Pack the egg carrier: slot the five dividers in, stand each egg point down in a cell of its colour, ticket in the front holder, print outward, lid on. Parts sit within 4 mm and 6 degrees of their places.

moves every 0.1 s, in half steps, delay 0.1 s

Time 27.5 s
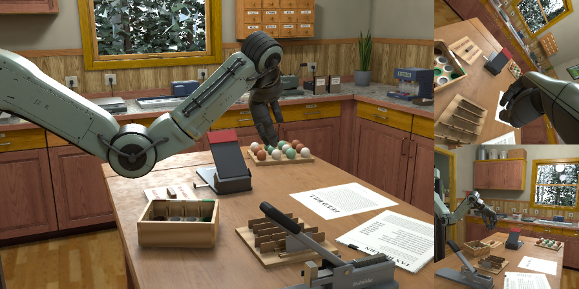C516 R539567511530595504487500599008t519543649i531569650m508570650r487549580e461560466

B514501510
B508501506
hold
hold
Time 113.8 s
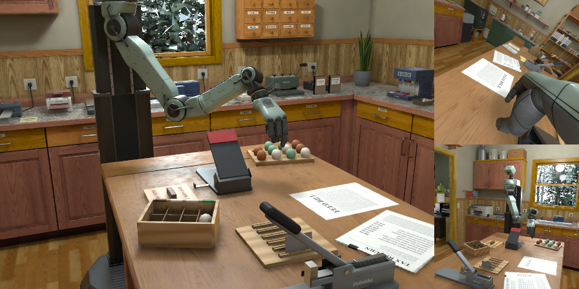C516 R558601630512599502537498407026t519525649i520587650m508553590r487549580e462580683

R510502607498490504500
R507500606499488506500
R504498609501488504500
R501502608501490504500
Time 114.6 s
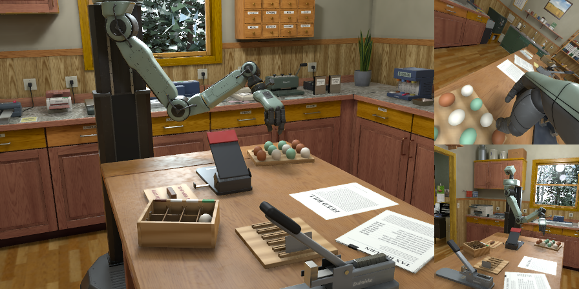C516 R560602678505600501552498414026t519525649i520587650m508553590r487549580e460584703

R494526604499490503500
R492542595501490504500
R493554582499490506500
R497556553499492503500
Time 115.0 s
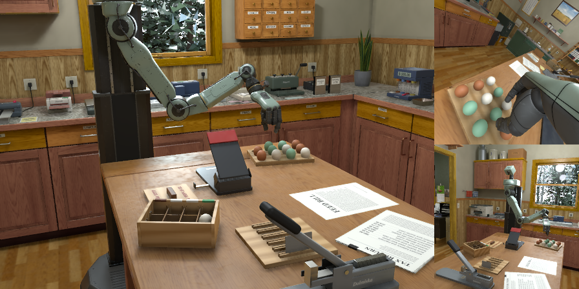C516 R558608700503600499559498419026t519525649i520587650m508553590r487549580e457586712

R498550526498494501500
R497530507500496500500
hold
hold
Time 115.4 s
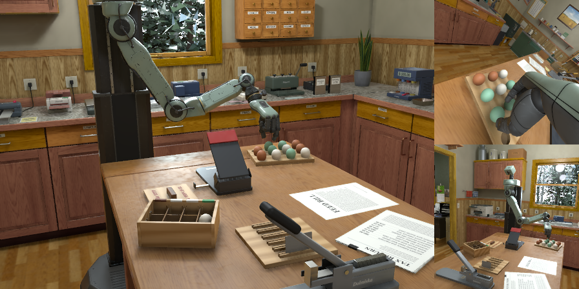C516 R558618708501600498562498422026t519525649i520587650m508553590r487549580e454587714

hold
R502516499
R502532499
R499536498
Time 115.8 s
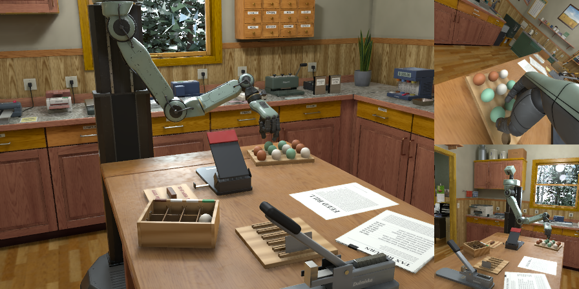C516 R558619708501600498563498422026t519525649i520587650m508553590r487549580e454588714

R500532500
R500520500
hold
hold
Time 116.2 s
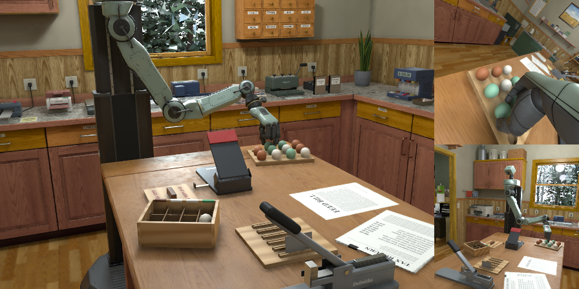C516 R558626708501600498563498422026t519525649i520587650m508553590r487549580e453588713

Rt500503500
Rt500506500i500496500
hold
Rt500505500
Rt500499500i500496500
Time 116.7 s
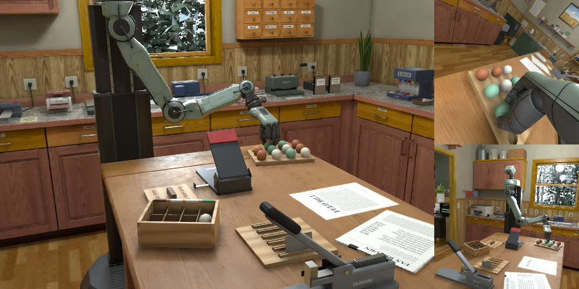C516 R558626708501600498562498422020t519529649i520584650m508553590r487549580e453588713

hold
Ri500499500
Rt501509499i501495499m500500499r500500499
Rt501515497i501490498m500499496r500500496
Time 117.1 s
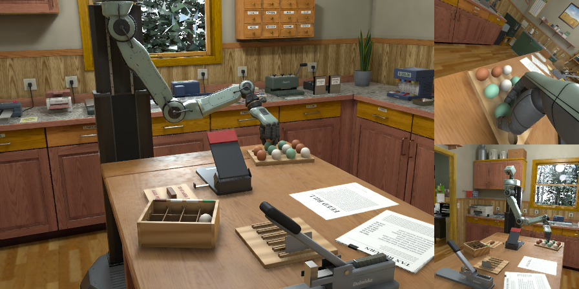C516 R558626708501600498562498422021t519528649i520583650m508553590r487549580e453588713

Rt501512497i501491498
Rt501512498i501490498m500500496r500500496
Ri501489498m500500496r500500497
Rt500511498m500500496r500500497
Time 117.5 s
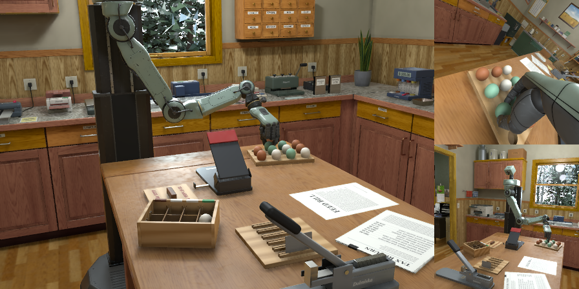C516 R558626708501600498562498422017t520531649i520582650m508552585r487549575e453588713

Rt501512497m500500496r500500497
Rt501513497i502488497m500500496r500501497
R499496498m500500496r500501497
R499470498i502487497m500500496r500501497
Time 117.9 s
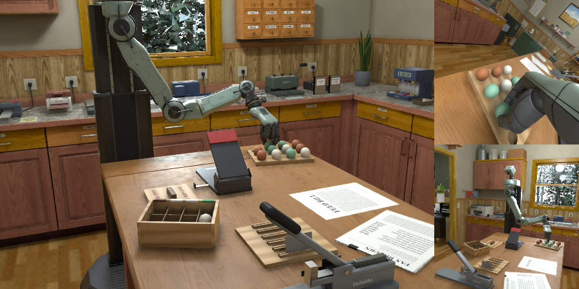C516 R558626708501600498562498422017t520531649i520582650m508552580r487549571e453588713

R500442500t501514497m500501497r500501497
R500426500501500502500t501515496i502486496
R501426494501502502500t501516496i502485496m500501499r499502499
R506438459500506500500t501518495i503483495
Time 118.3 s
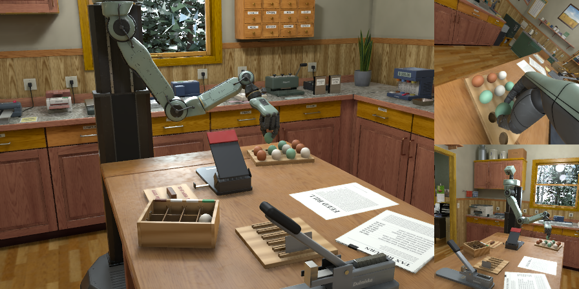C516 R558613708501600499562498422017t520531649i520581650m508553576r487550568e455587714

R510454423500508500500t501519495i503482495
R513470402500508500500
R511480393500510500500
R511490393500510500500
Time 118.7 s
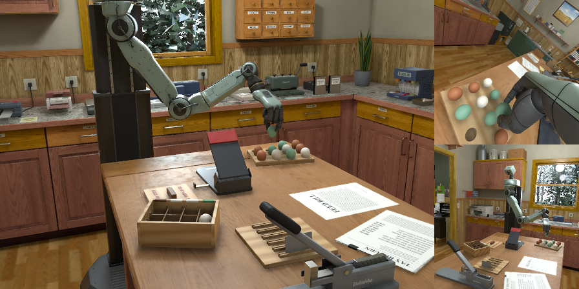C516 R560604691501600499558498418017t519532649i521581650m508554576r486552568e460584709

R511492393498510501500
R509496392498510501500
R507498391499510498500
R505498390499510498500
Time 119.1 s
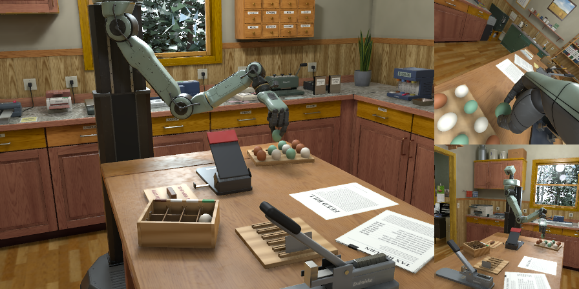C516 R563603667500600499551499414017t519532649i521581650m508554576r486552568e464581700

R502498390499510498500
R499498392499510498500
R497500393500510500500
R494500392498510501500
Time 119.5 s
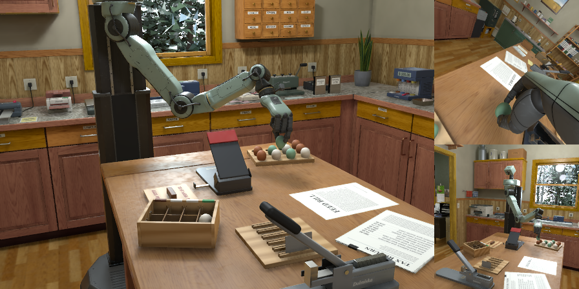C516 R563603640500600499544499410017t519532649i521581650m508554576r486552568e468577687

R487500393497510499500
R483498393499510498500
R478498394499510498500
R472498396499510498500
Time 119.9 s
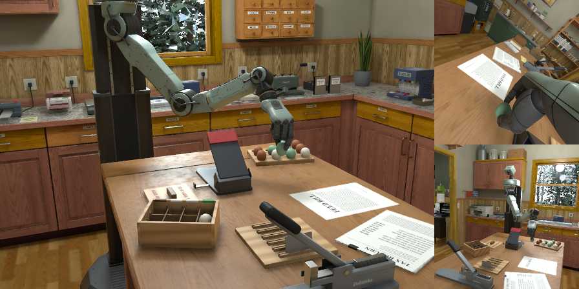C516 R560603619500600499538499407017t519532649i521581650m508554576r486552568e469574678

R466500397499510498500
R460500399497510499500
R455500402498510501500
R447500405500510500500
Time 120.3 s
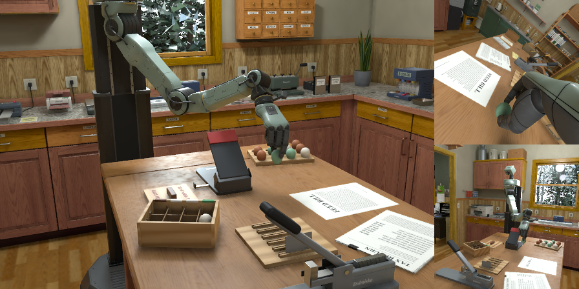C516 R552603596500600499531499405017t519532649i521581650m508554576r486552568e468570668

R441498407499510498500
R436498410497510499500
R432498415498510501500
R427500422500510500500
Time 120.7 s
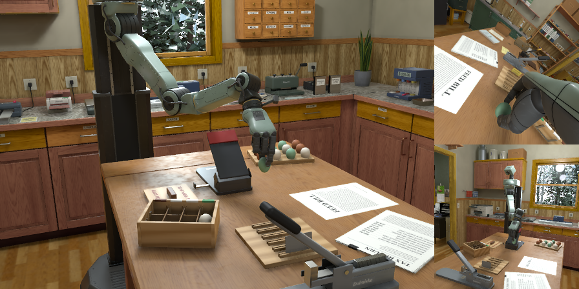C516 R539603576500600499523499403017t519532649i521581650m508554576r486552568e464569658

R422500425500510500500
R419500427497510499500
R416498431497510499500
R413500433500510500500
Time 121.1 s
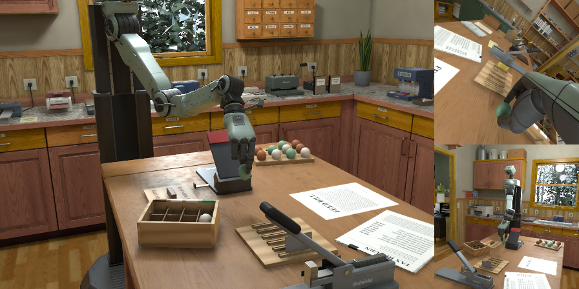C516 R522603559500600498516498401017t519532649i521581650m508554576r486552568e457569651

R413498436500510500500
R410500440498510501500
R407500442498510501500
R407500445500510500500
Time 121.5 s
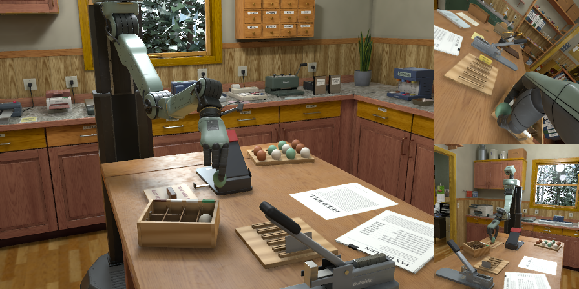C516 R502603545500600498509498400017t519532649i521581650m508554576r486552568e448569644

R405500446500510500500
R403502447498510501500
R404502449498512501500
R406504451500510500500
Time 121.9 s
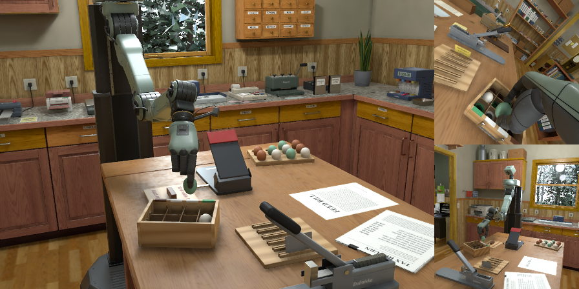C516 R479603532500600498500498400017t519532649i521581650m508554576r486552568e437569638

R407506452500510500500
R418512459498510501500
R438516470498506501500
R467512484t503519495
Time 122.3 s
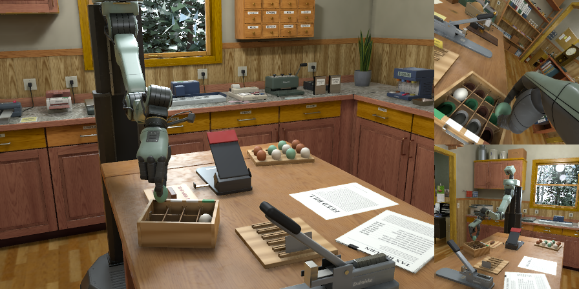C516 R462605524500600498494498400017t519532649i521581650m508554576r486552568e431568634

hold
R500500500
hold
R498504501500502500500
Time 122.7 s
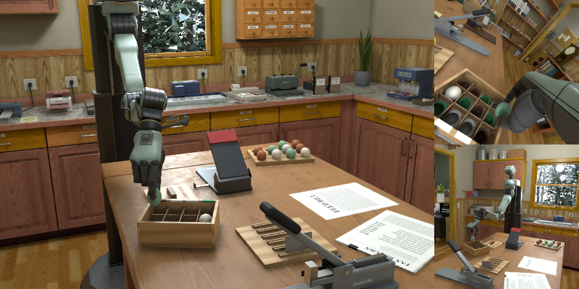C516 R460606522500600498493498400017t520531649i521581650m508554576r486552568e429568633

R500524500
R500548500501502502500
R501558502
R501554502500500500500
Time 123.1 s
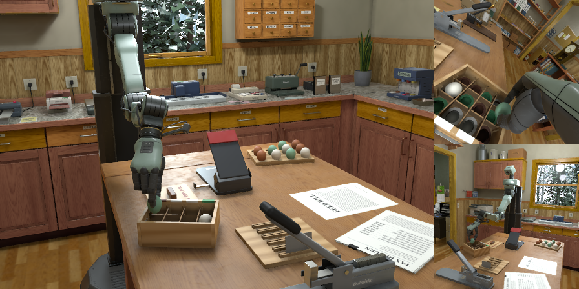C516 R460613522499600499492499400017t520532649i521581650m508554576r486552568e430569634

R498542501
R497528499t501514497i502487497
R500514500t500505499i500495499
Rt500499500i500501500
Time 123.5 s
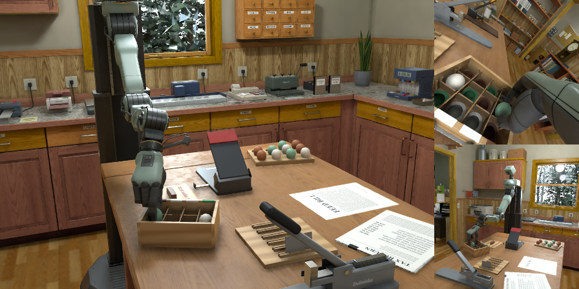C516 R459622522499600499492499400017t520531649i521581650m508554576r486552568e429570635

hold
R500500500t500499500i500501500
hold
Rt500498500i500502500
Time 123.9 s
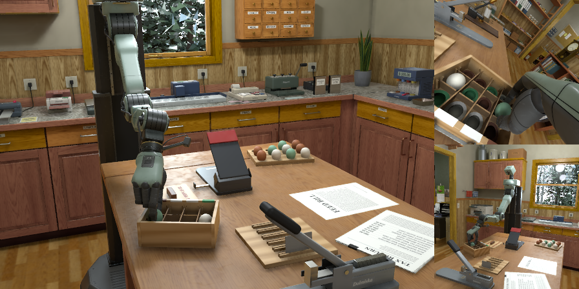C516 R460622522499600498492498400020t520529649i520584650m508554576r486552568e429570635

hold
Rt500497500i500501500m500499506r500498505
Ri499500500m500498509r500499506
Rt499499500m500499510r500499506
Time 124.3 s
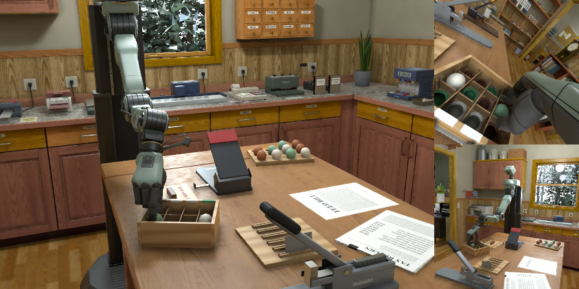C516 R460622522500600498492498400023t520527649i520585650m508552581r486550572e429570635

Rm500500507r501499506
Rm499501504r501498505
Rm499500503r501498504
Rm500500502
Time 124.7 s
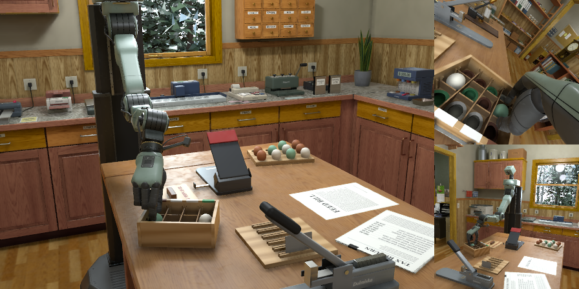C516 R460622522500600498492498400023t519527649i520585650m508552588r487549578e429570635

R500494500t500499500i500501500r500500501
R500468500i500502500
R503440501500498500500
R516418509501492502500t500499500r500500501
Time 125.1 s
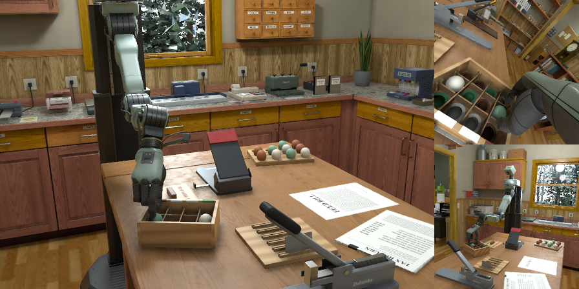C516 R460617522500600498492498400024t519526649i520587650m508552589r487548579e429570635

R530412518501488502500
R551422533501484504500
R571438543501484504500
R584456552502484503500
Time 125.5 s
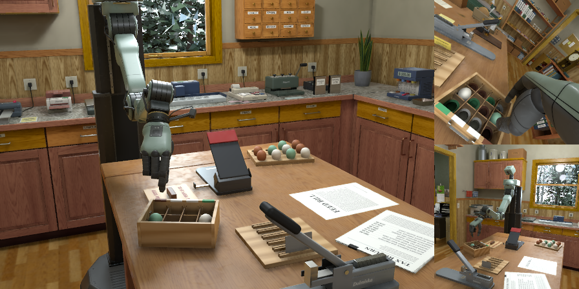C516 R468600527498600498502498400025t519525649i520587650m508552589r487548580e432569635

R592470556502484503500
R591482559502484503500
R590490560501484502500
R588496561499484503500
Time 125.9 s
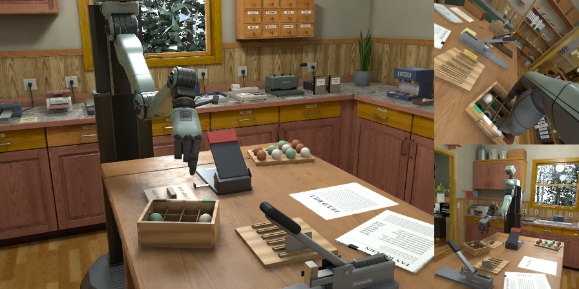C516 R487594540496600498514499401025t519525649i520587650m508552589r487548580e441569639

R586498562499484503500
R586498565501484502500
R585498568501484502500
R580500571499484503500
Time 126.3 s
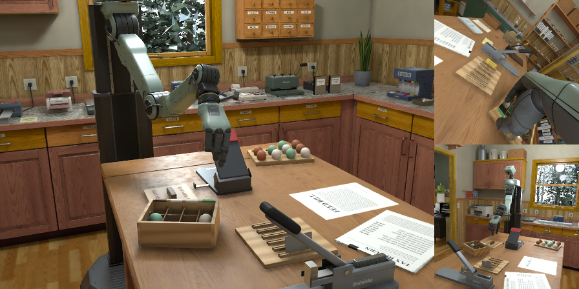C516 R506593554494600497526498403025t519525649i520587650m508552589r487548580e448570645

R577502573499486503500
R576502576499486503500
R574500580499484503500
R569500583499484503500
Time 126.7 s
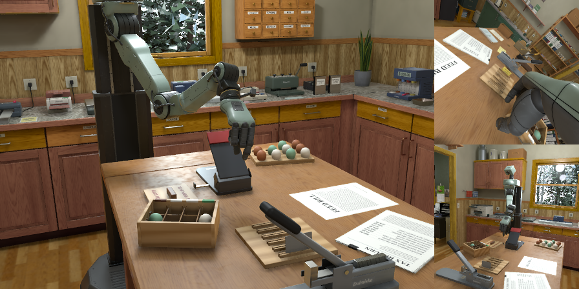C516 R523593570492600495537498407025t519525649i520587650m508552589r487548580e455571653

R565500584501484502500
R561498589501484502500
R558498591498484501500
R553500595498484501500
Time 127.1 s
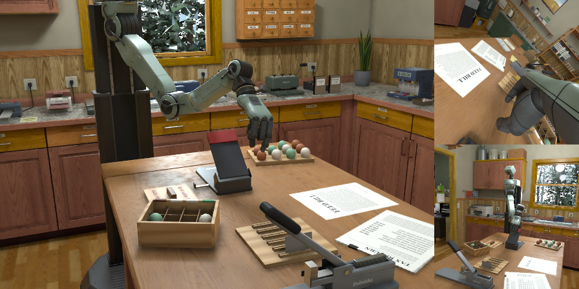C516 R538593590491599493548498412025t519525649i520587650m508552589r487548580e461573662

R548502595499484503500
R544500596499484503500
R541500598499484503500
R536500602499486503500
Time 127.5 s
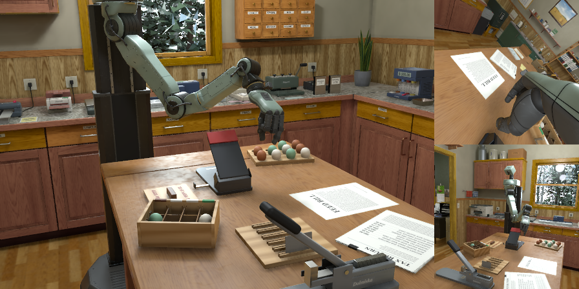C516 R548593611490599490558498419025t519525649i520587650m508552589r487548580e464575672

R534500603499486503500
R530500603499484503500
R527500603499484503500
R525504604498484501500
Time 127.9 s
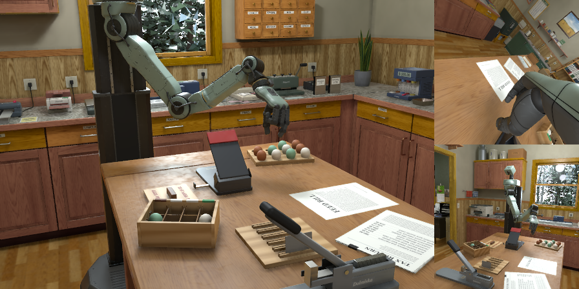C516 R555593633489599488567498426025t519525649i520587650m508552589r487548580e466578682

R524508605500484500500
R521516605499484503500
R517526602499484503500
R515538596499484503500
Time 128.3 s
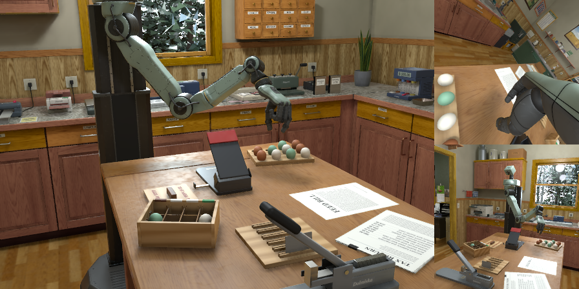C516 R560597659489598485577498436025t519525649i520587650m508552589r487548580e465581695

R515550589498486501500
R511568573498486501500
R507580553498486501500
R503570529500488500500
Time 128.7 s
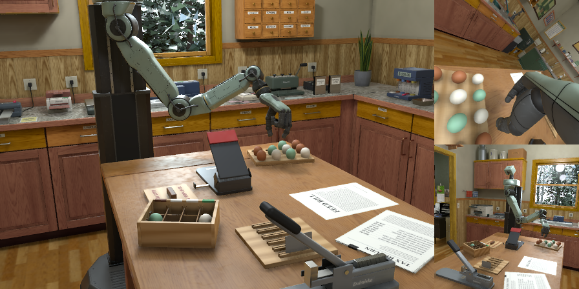C516 R563608674490598482583498444025t519525649i520587650m508552589r487548580e462583701

R502550511502492499500
R501526502502496499500
hold
hold
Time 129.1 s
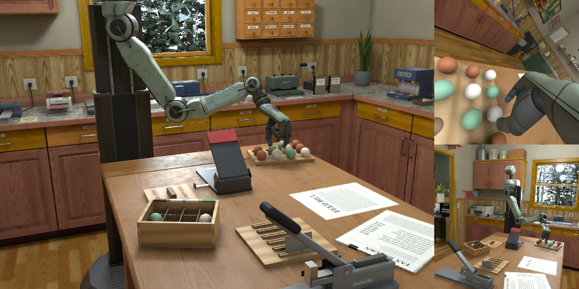C516 R563618677490598482585499448025t519525649i520587650m508552589r487548580e458586702

hold
hold
hold
R499500498
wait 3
R496516501
R494534502498498501500
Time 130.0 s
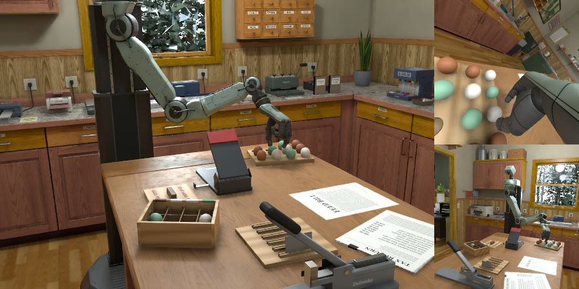C516 R563618677491598482585498448025t519525649i520587650m508552589r487548580e458586702

R497540502
R498534501
R500522500
hold
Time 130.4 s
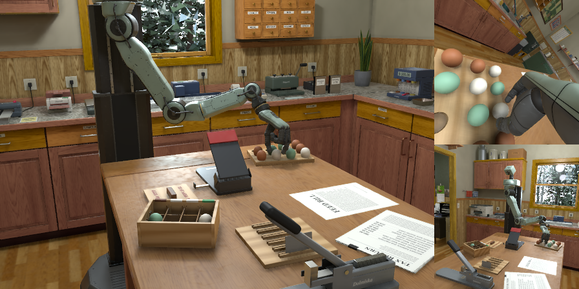C516 R562625677490598481586499449025t519525649i520587650m508552589r487548580e456587702

hold
Rt500503500i500498500
Rt500506500i500495500
hold
Rt500505500i500495500
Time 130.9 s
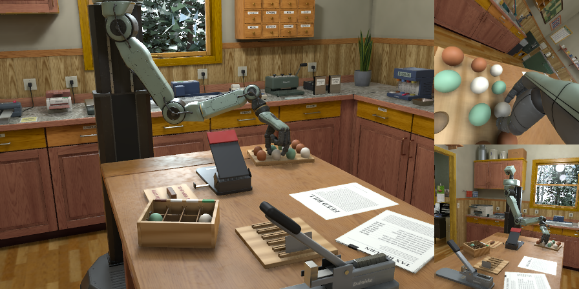C516 R562626677490598481586498449022t519528649i520585650m508552589r487548580e456587702

Rt500501500i500498500
Rt501508498i501492498m500500498r500500498
Rt501515496i502485496m500500496r500500496
Rt502519495i503481495
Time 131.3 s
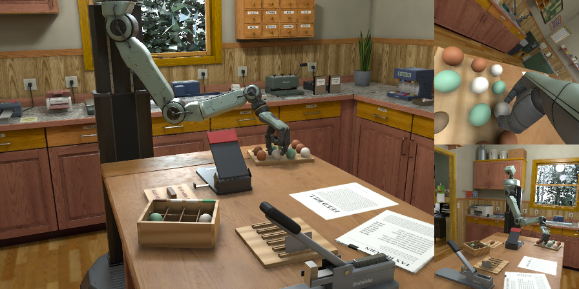C516 R562626677490598481586498449017t520531649i520582650m508552588r487548579e456587702

Rm500500496r500500496
Rt501519495i503481495m500500496r500500497
Rm500500496r500500497
Rm500500496r500500497
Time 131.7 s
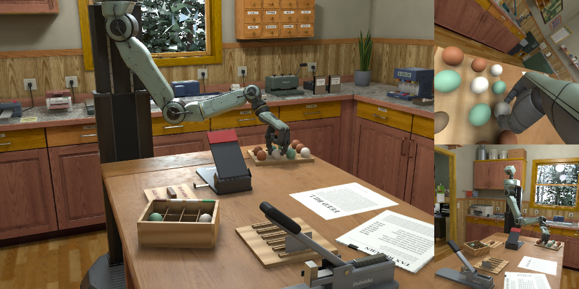C516 R562626677490598481586498449016t520532649i520582650m508552583r487549574e456587702

hold
R500494500m500500496r500501497
R500468500
R500440500m500501497r500501497
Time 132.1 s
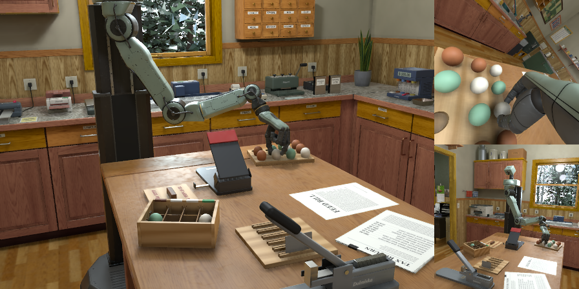C516 R562625677490598481586499449016t520532648i520582650m508552579r487549571e456587702

R500426500
R497426492m500502498r499501498
R499436460500498500500
R500450422500496500500
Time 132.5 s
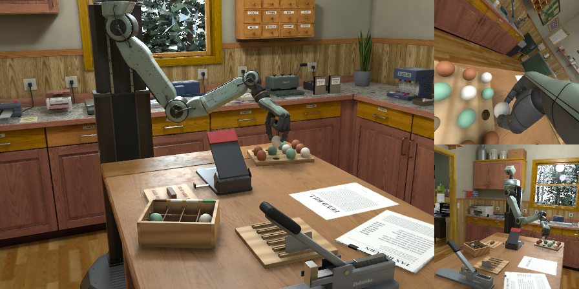C516 R562609676491598481586498449017t520532648i520582650m508554576r486550568e459585702

R497470400501496502500r500501499
R496482391501494502500
R495490390500494500500
R493492391499494498500
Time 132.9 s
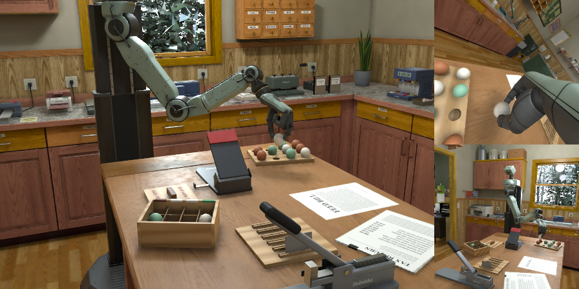C516 R562603654491598481588499452017t520532648i520582650m508555575r486551567e462583693

R490494390499496498500
R486498391500496500500
R481500392500494500500
R480500393499494498500
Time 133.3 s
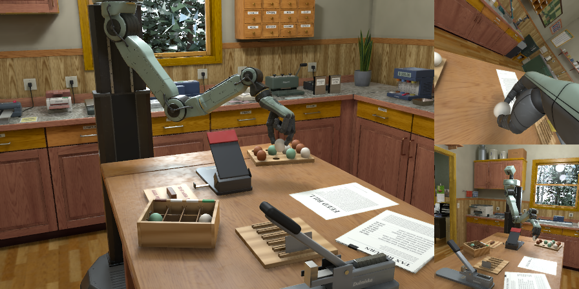C516 R560603630492598481590499456017t520532648i520582650m508555575r486551567e462580681

R474500394499494498500
R469498395499494498500
R465498396499496498500
R459500397500496500500
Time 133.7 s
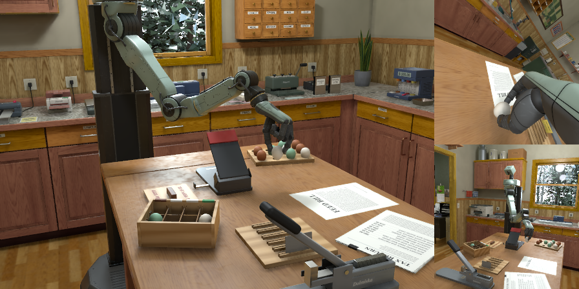C516 R554603606493598481592499460017t520532648i520582650m508555575r486551567e461577670

R452498402500494500500
R447498405497494499500
R441500407497494499500
R436498410500494500500
